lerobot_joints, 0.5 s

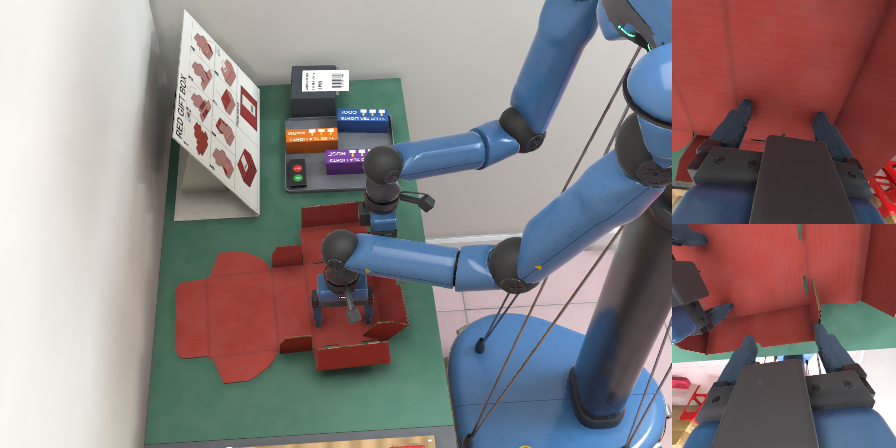R joints -23 5 100 4 -103 22, 433 -46 93, 1 8 -100, 3 -100 -8, 83. L joints -18 19 68 0 -87 -72, 520 70 15, 0 0 -100, -100 0 0, 89. Torso joints 760. Base. Camera 549 1071 1529, -1 -64 -77, -100 5 -3
{"right_j1.pos": -23.1, "right_j2.pos": 5.4, "right_j3.pos": 99.8, "right_j4.pos": 4.2, "right_j5.pos": -103.2, "right_j6.pos": 22.2, "right_grip.pos": 89, "left_j1.pos": -18.2, "left_j2.pos": 18.9, "left_j3.pos": 67.6, "left_j4.pos": 0.1, "left_j5.pos": -86.5, "left_j6.pos": -71.6, "left_grip.pos": 95, "t1.pos": 759.6, "forward.pos": 0.0, "left.pos": 0.0, "turn_left.pos": 0.0}

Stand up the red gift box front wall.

{"right_j1.pos": -20.6, "right_j2.pos": 6.1, "right_j3.pos": 96.7, "right_j4.pos": 7.1, "right_j5.pos": -101.1, "right_j6.pos": 4.8, "right_grip.pos": 89, "left_j1.pos": -18.3, "left_j2.pos": 18.8, "left_j3.pos": 65.0, "left_j4.pos": -0.2, "left_j5.pos": -84.0, "left_j6.pos": -71.9, "left_grip.pos": 96, "t1.pos": 757.6, "forward.pos": -0.2, "left.pos": -0.1, "turn_left.pos": 0.0}
